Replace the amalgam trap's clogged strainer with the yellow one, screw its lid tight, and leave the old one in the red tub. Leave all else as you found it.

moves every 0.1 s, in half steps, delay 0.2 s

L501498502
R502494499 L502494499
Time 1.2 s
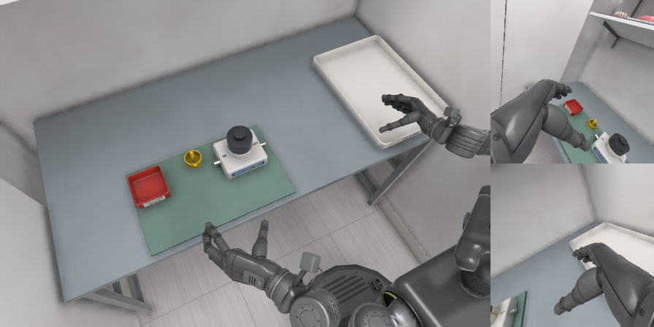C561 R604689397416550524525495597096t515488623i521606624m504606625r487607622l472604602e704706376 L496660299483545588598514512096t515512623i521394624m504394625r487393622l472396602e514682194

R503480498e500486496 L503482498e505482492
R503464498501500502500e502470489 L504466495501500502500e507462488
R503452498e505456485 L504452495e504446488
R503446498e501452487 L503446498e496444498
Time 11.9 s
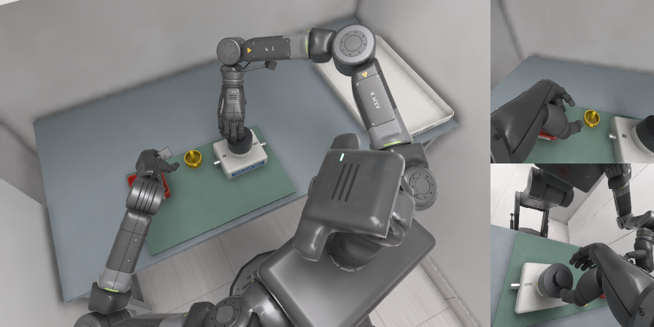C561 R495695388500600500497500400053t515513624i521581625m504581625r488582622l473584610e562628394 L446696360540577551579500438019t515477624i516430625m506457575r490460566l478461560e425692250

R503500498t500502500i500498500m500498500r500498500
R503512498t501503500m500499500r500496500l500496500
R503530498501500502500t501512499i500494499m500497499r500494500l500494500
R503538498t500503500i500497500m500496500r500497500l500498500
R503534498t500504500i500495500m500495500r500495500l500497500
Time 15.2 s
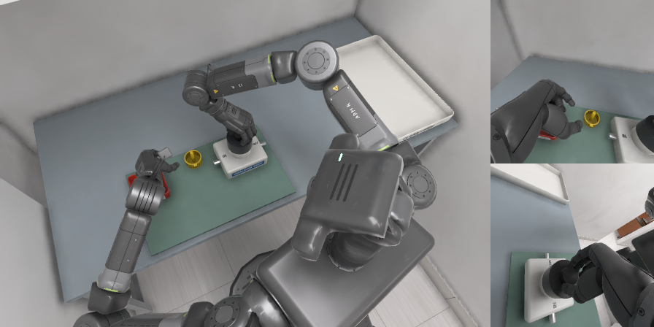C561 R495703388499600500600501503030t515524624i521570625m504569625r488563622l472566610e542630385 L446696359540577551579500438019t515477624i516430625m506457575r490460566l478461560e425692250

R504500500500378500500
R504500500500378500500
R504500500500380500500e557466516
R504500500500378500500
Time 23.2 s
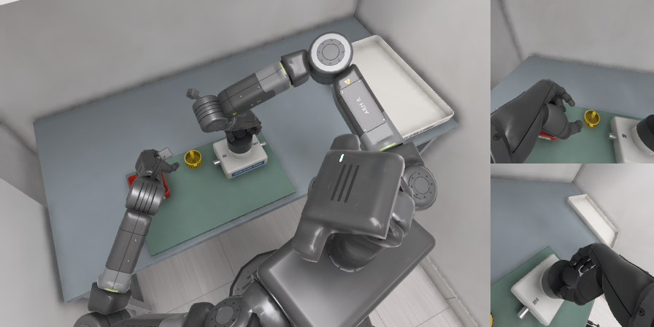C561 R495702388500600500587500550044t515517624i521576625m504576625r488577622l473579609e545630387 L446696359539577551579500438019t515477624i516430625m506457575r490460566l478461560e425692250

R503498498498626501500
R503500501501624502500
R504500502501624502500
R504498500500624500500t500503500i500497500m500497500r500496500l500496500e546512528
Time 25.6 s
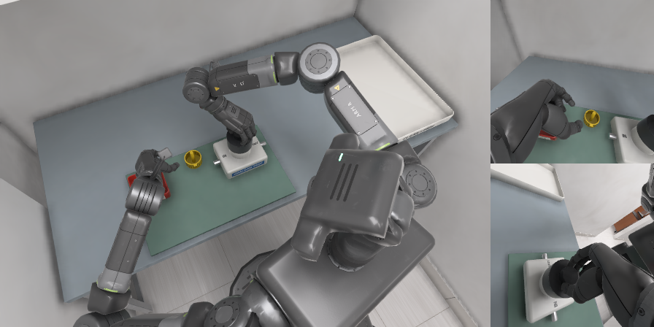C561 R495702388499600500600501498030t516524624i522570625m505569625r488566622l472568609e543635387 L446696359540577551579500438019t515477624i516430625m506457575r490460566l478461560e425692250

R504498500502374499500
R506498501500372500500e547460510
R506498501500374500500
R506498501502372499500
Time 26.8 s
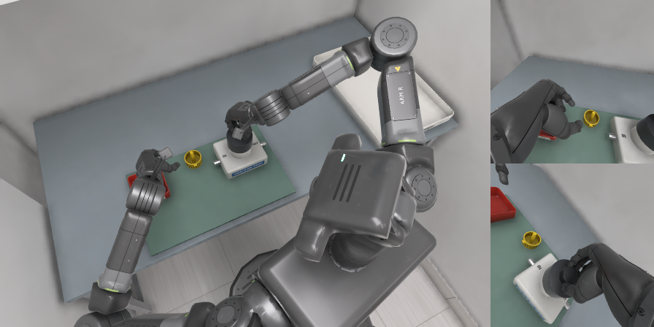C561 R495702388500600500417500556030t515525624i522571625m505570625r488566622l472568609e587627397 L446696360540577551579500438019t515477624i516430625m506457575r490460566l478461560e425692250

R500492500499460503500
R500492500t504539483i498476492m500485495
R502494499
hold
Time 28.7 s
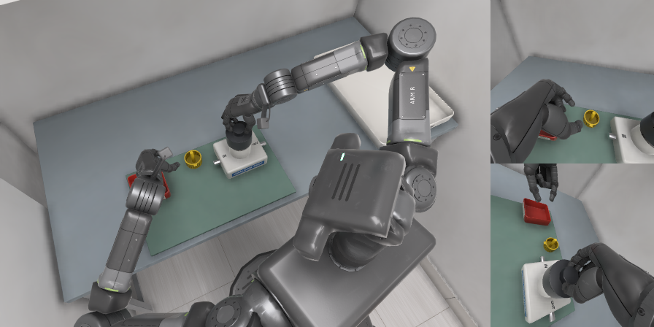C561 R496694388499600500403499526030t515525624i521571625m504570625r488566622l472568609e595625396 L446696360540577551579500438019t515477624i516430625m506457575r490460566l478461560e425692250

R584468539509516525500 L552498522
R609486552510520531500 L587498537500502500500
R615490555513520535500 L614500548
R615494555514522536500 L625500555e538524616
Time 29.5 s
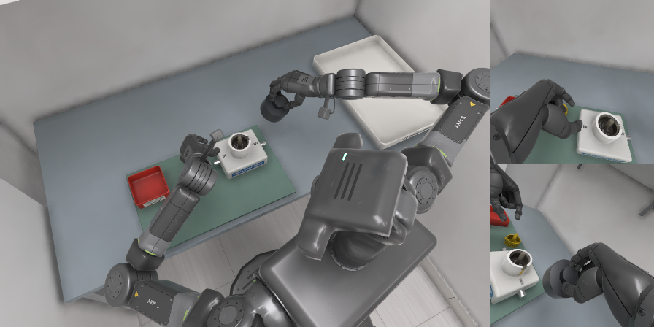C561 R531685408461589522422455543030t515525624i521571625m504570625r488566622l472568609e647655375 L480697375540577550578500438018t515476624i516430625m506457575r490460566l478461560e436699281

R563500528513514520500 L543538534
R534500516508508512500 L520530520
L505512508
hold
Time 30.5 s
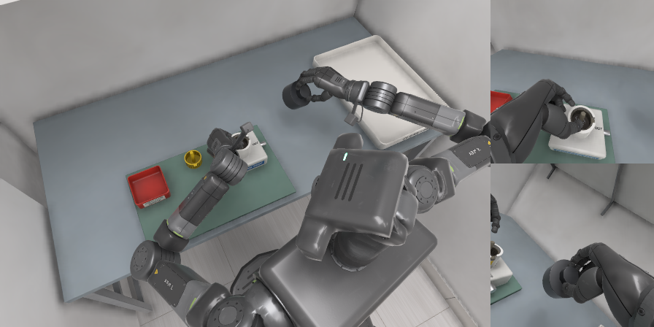C561 R545686415450580534434440545030t515525624i521571625m504570625r488566622l472568609e657669358 L491703382540577550578500438018t515476624i516430625m506457574r490460566l478461560e444703289

hold
hold
L508514512t500498500i499501500
L517530523500502500500i500502500
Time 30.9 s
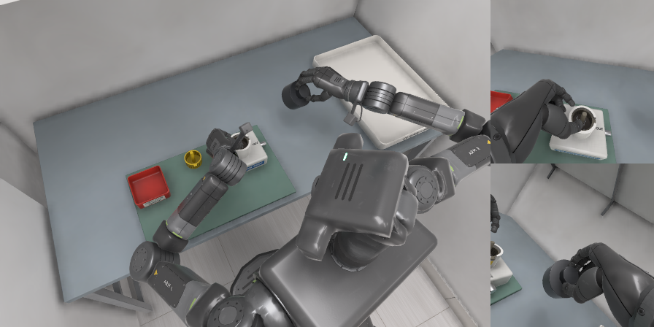C561 R545686415450580534434440545030t515525624i521571625m504570625r488566622l472568609e657668359 L490704382540577550578500438018t515476624i516430625m506457574r490460566l478461560e444703289

R497498499 L519538526t500493499i500506499m500500498r500500498l500500498
Rt504539483i499475492m501485494 L515530519t500496500i500504500m500499500r499500500l501500500
L506516510t500496500i500504500m500500501
Lt500497500i500503500m500500501r500500501l500500501
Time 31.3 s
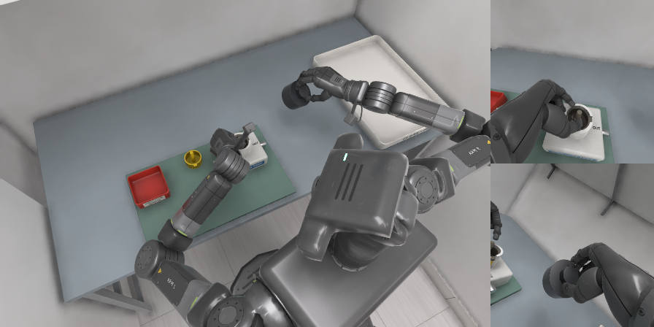C561 R545686415450580534434440545030t515525624i521571625m504570625r488566622l472568609e657668359 L493709386540577550578500437012t515472624i515433625m506457573r490460565l478461559e448706291

Lt500497500i500504500
L499498498t500496500i500504500
Lt500496500i500504500
Lt500496500i500504500
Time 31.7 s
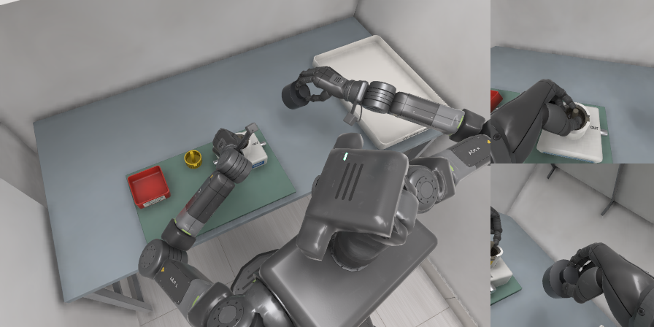C561 R545686415450580534434440545030t515525624i522571625m504570625r488566622l472568609e657668359 L494711387540577550578500437006t515469624i516437625m506457574r490460566l478461560e448706291

Lt500496500i501504500
Lt499500500i500501500
Lt500496498i501504498m500500499r500500499l501500499
Lt501491497i501509497m500500497r500500497l501500497
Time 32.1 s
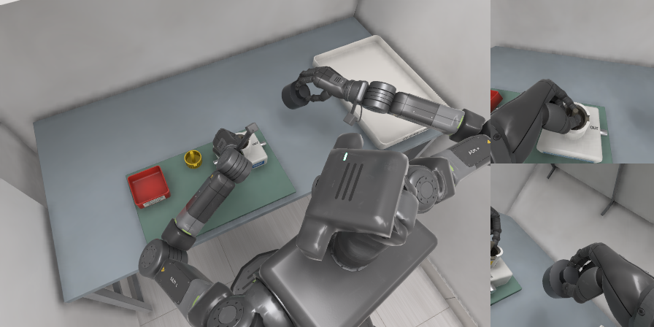C561 R545686415450580534434440545030t515525624i522571625m504570625r488566622l472568609e657668359 L494711387540577550578500437002t515465625i516440626m506457574r490460566l478461560e448706291

Lt502487496i502512496
L499486498t501488496m500500497r500500497
L499464498m500500497r500500497l501500497e495480518
L496442498m500500497e492470524
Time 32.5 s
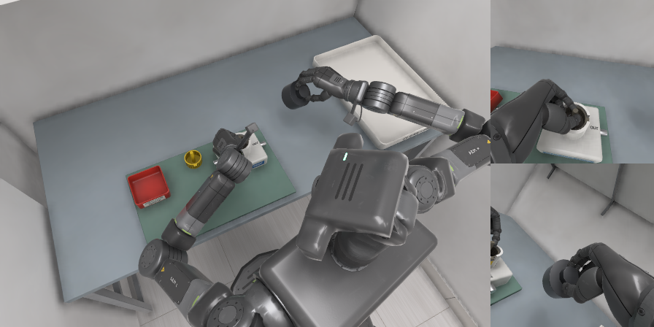C561 R545686415450580534434440545030t515525624i522571625m504570625r488566622l472568609e657668359 L494711387540577550578500437000t515464624i516442625m506456572r490460564l479461557e448706291

L493430497m500500497r500500497e491464527
L476440489500498500500t502489497m500500497r500500497l500500498e483472511
L446464475500496500500e468484480
Re502496499 L411488462500494500500m500500497r500499497l500499498e455494444
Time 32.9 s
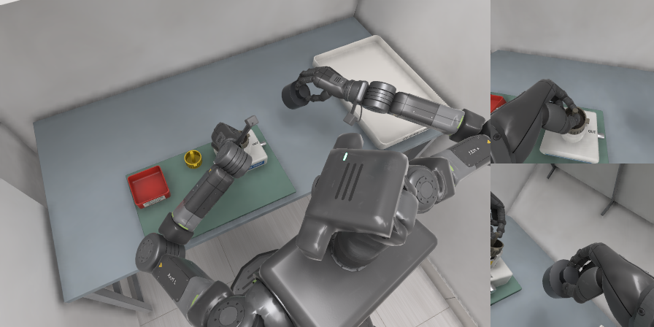C561 R545686415450580534434440545030t515525624i522571625m504570625r488566622l472568609e657668359 L494699387540577550578500437000t515464624i516442625m506456568r490460560l479461555e446700295

L391500451500492500500e447498420
L384508448500492500500m500500497l500499498e448496407
L381510448500492500500e453494404
L384508448500492500500m500499498r499499499l500499499e458490404
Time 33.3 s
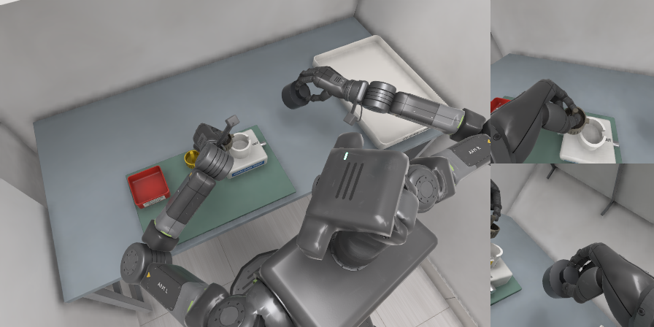C561 R544686415450580534434440545030t515525624i522571625m504570625r488566622l472568609e657668359 L476697379538577552581500441000t515464624i516442625m507456565r491460557l479460552e436699280

L382508449500492500500e464486402
L384510448500492500500e470482405
L382508449500492500500r500498499l500499500e474478407
L384512448500492500500e479476411
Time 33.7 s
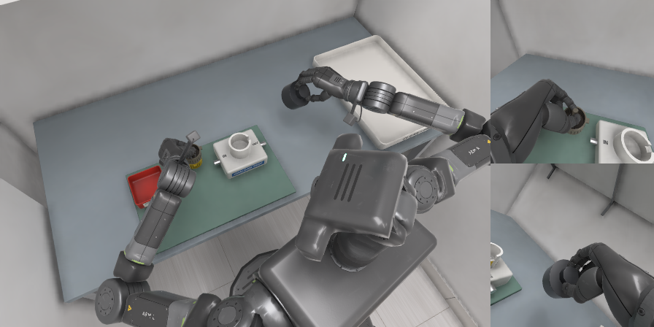C561 R545686415450580534434440545030t515525624i522571625m504570625r488566622l472568609e657668359 L452699369535577554584500445000t515464624i516442625m507455563r490459557l478459551e428696261

L385510450500492500500
L400520455500492500500
L422536467500494500500
L454550480
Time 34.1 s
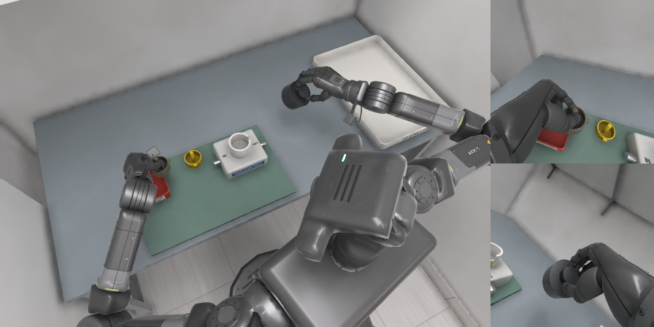C561 R545686415450580534434440545030t515525624i522571625m504570625r488566622l472568609e657668359 L429702359532577556587500450000t515464624i516442625m507455563r490457556l478458551e425691244

L479554492
L493544497
L500524500
hold
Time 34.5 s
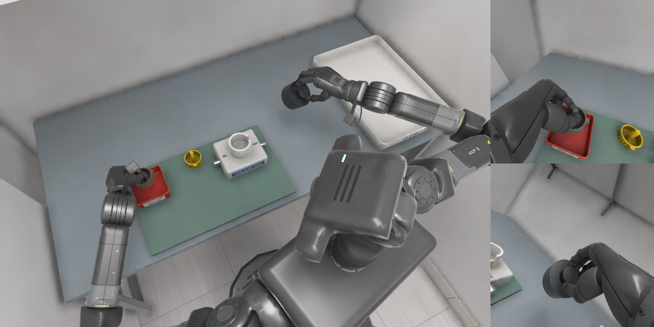C561 R544686415450580534434440545030t515525624i522571625m504570625r488566622l472568609e657668359 L420711356531577556587500451000t515464624i516442625m507455563r490457556l478458551e426693239

hold
hold
hold
hold
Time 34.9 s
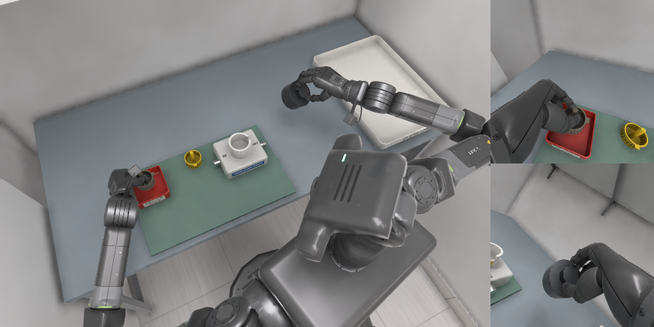C561 R544686415450580534434440545030t515525624i522571625m504570625r488566622l472568609e657668359 L420713356531577556588500452000t515464624i516442625m507455563r490457556l478458551e427694239

hold
hold
L498498501
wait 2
L500500500
L500502500
L500518500
L499534498
L499546498500498500500t503489496
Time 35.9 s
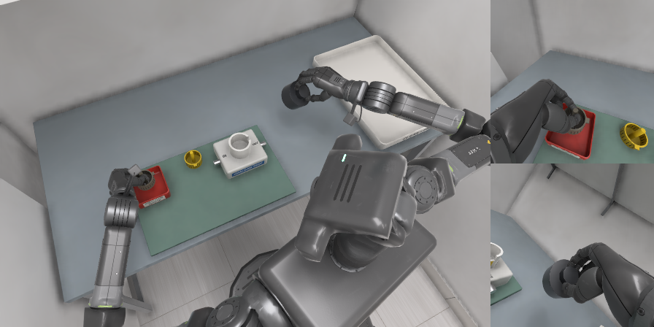C561 R544686415450580534434440545030t515525624i522571625m504570625r488566622l472568609e657668359 L420714356531577556588500452000t515464624i516442625m507455563r490457556l478458551e427694239

L499544498
L500538500
L500528500
L500516500
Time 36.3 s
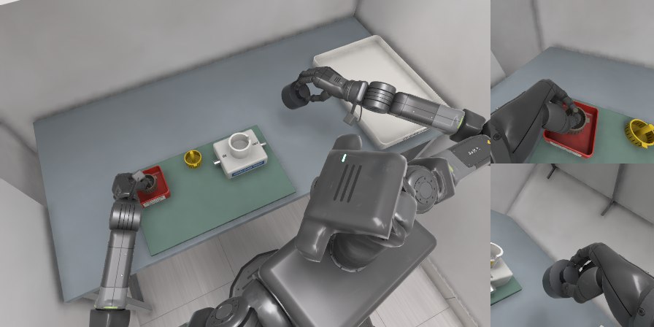C561 R544686415450580534434440545030t515525624i522571625m504570625r488566622l472568609e657668359 L420722356530577556588500452000t516464624i516442625m507455563r490457556l478458551e429698238

L499506498
hold
hold
hold
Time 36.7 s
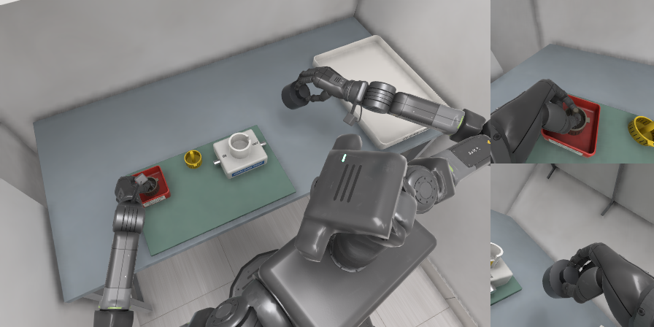C561 R545686415450580534434440545030t515525624i522571625m504570625r488566622l472568609e657668359 L421725356530577557588500452000t517464624i516442625m507455563r490457556l478458551e430699238

Lt501495498i501506498
L498498501t499500500i500501500
L498496501t500501500i500499500
Lt500501500i499498500
L498492497t501502500i500498500
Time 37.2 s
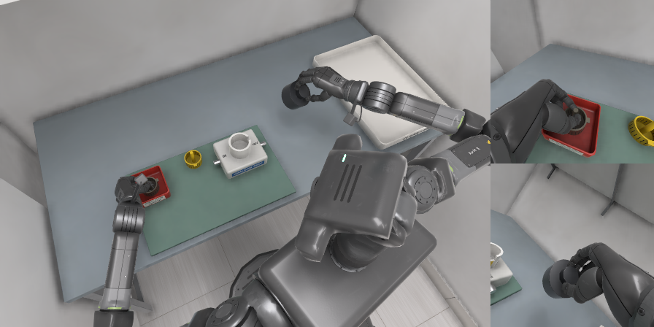C561 R545686415450580534434440545030t515525624i522571625m504570625r488566622l472568609e657668359 L420725356530577556588500452002t516465624i516441625m507455563r490457556l478458551e430699238

L495486492t501502500i500497500
L492474484t500509500i500492500m500502503r500501504l501502502e489474483
L493464481500506500500t499509500i499492500m500502505l500501503e485466481
L504464500500524500500m500501507r500502507l501502506
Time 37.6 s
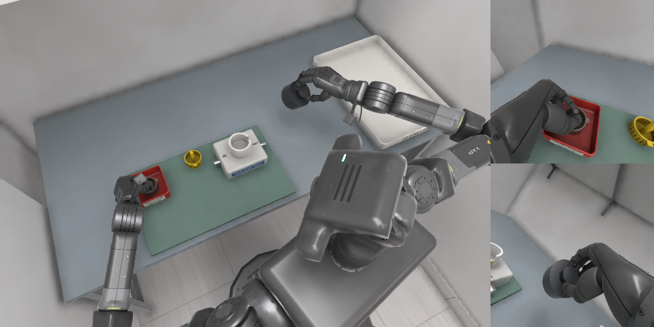C561 R545686415450580534434440545030t515525624i522571625m504570625r488566622l472568609e657668359 L420723355530577556588500452006t517467624i516438625m507455563r490457556l478458551e429697237

Rt505538484i498475491 L518476524499542498500t499503500i499497500m500500506l500500504
L529480546499554498500m500499506r500500503
L537482555502560499500r500500502l500500502
L542486559502562499500m500500502r500500502
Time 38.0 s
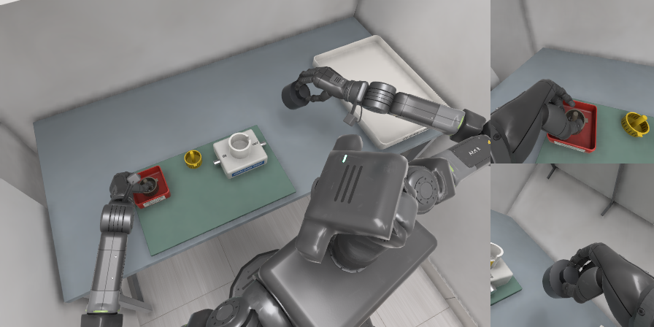C561 R545686414450580534434440545030t515525624i521571625m504570625r488566622l472568609e657668359 L422718356541577549577500436017t516476624i515430625m507457570r490459563l478460557e425691240

L544490557500562500500m500500501
R499498498501500502500 L545494559500562500500r500500502l500500501
L544500557501562502500r500501501
L547506558503564501500
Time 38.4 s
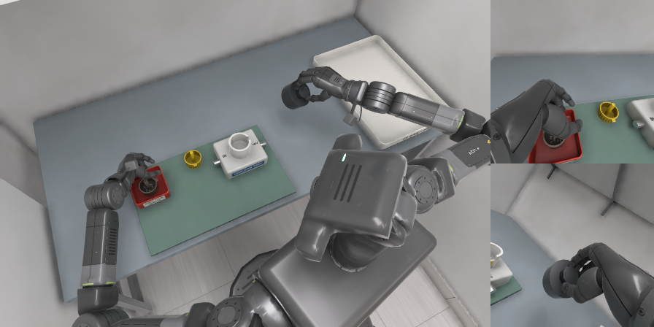C561 R544686415450580534434440545030t516525624i520571625m504570625r488566622l472568609e657668359 L431715367558576528544499410017t515476624i515430625m507457573r490459565l478460558e425691257

L547510558501562502500l501501501
L545514556500560500500
L541514552500554500500
L533512541500544500500
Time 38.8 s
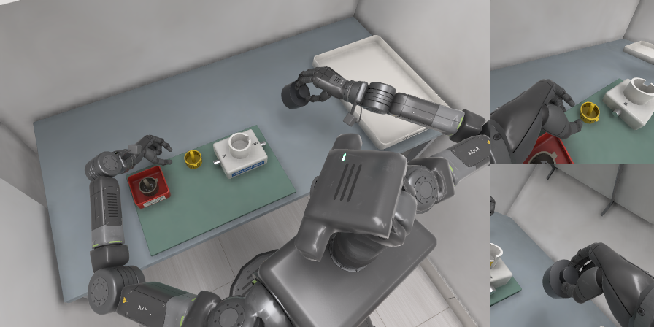C561 R544686415450580534435439545030t516525624i520571625m504570625r488566622l472568609e657668358 L441717378565576501501500400017t515476624i515430625m507457574r490460566l479461559e431689283

L524508527501532502500
L509504511501518502500
L501500502
L498500497
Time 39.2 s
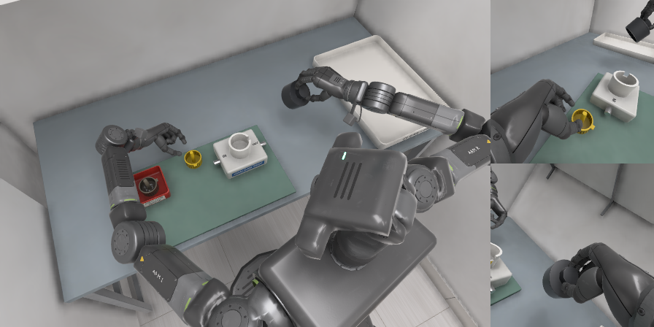C561 R545686415450580534435439545030t516525624i520571625m504570625r488566622l472568609e657668359 L448719385562576482472500404017t515476624i515430625m507457574r490460566l479461560e440682301

Rt503539483
hold
hold
hold
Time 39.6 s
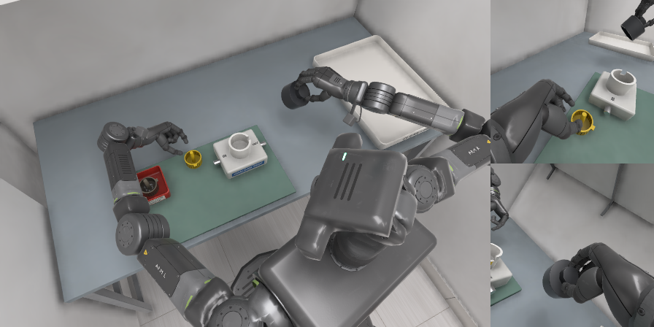C561 R544686415450579534434439545030t516525624i520571625m504570625r488566622l472568609e657668359 L448719385562576481471500404017t515476624i515430625m507457574r490460566l479461560e440682302

L500498496
hold
hold
hold
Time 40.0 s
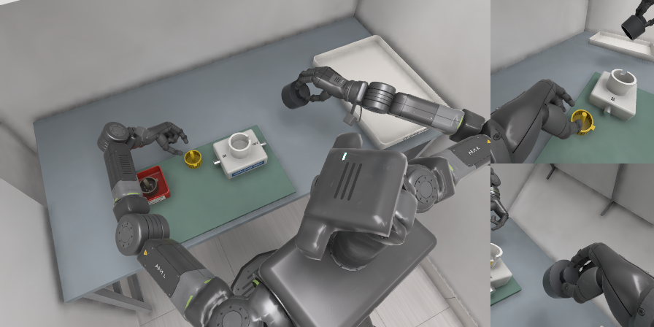C561 R544686415450579534435439545030t516525624i520571625m504570625r488566622l472568609e657668359 L448719385562576482471500404017t515476624i515430625m507457574r490460566l479461560e440683301

L513512494t500498500i500503500
L525528491t500497500
L530536488t500493499i501508499m500500498r500499498l500499498
Rt503538484 L524528489t499497500i500504500m500500501r500499500l500499500
L513516491t499497500i500505500l500500501
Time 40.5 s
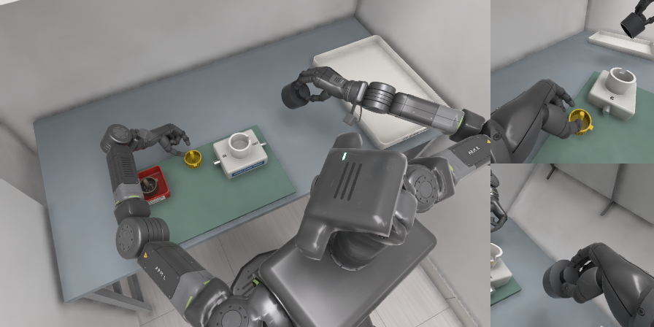C561 R544686415450579534435439545030t516525624i520571625m504570625r488566622l472568609e657668359 L451723384562576481471500404014t516474624i515432625m507457574r490460566l479461560e440687298

Lt500498501i500503501r500500501l500501501
Li500505500
Lt500497500i500506500
Lt500495500i501506500
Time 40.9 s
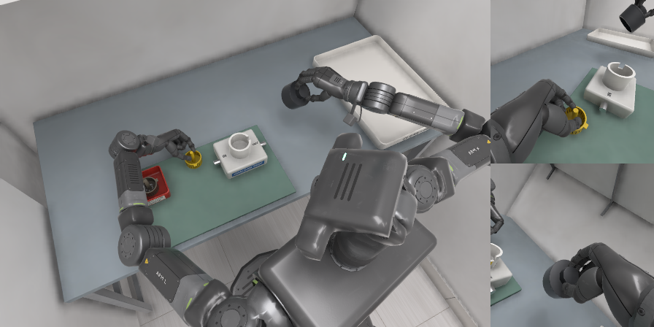C561 R544686415450579534435439545030t515525624i520571625m504570625r488566622l472568609e657668359 L454726383562576482471500404007t515470624i515438626m507457574r490459566l479461560e440689297

Lt500495500i501506500
Lt500498500i500502500
Lt500496499i501507498m500500499
Lt501491497i502511496m500500497r500500497l500499498
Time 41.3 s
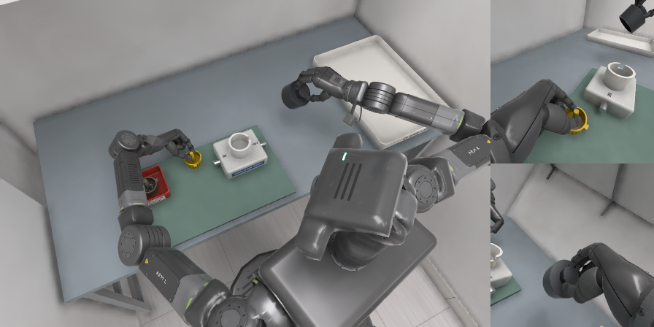C561 R544686415450579534435439545030t515525624i520571625m504570625r488566622l472568609e657668359 L454726383562576482471500404002t515467625i516442627m507457574r490459566l479461560e440689297

Lt501487495i502514494l501500497
Lm500500497l501499497
L501486497500494500500t501485496i502514495m500500497r500500497l501499497
L503466498500484500500m500500497
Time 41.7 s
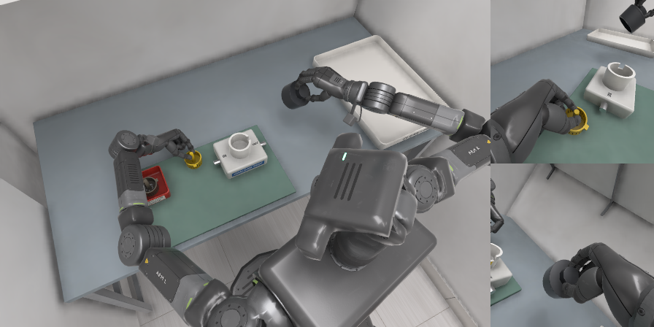C561 R544686415450579534435439545030t515525624i520571625m504570625r488566622l472568609e657668359 L454726383562576482471500404001t515467624i516444625m507457572r490460563l479461557e440689297

L508446495500468500500m500500497r500500497l500500498
L515434493500452500500t502486496m500500497r500500497l500500498e457508421
L523430492500440500500e453500416
L535430492500436500500m500500497r500499497l500499498e464496428
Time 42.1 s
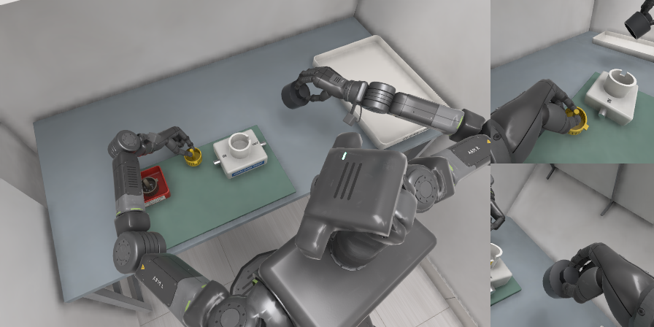C561 R544686415450580534435439545030t515525624i520571625m504570625r488566622l472568609e657668359 L455719384564576491487500401001t515466625i516444626m507456568r490460560l479460555e434691287

L543432494501434497500e477498448
L550434497501434497500m500500497l500499498e487496473
L557442497501436497500m500499498r499499499e499500498
L565450499502434499500e517508530
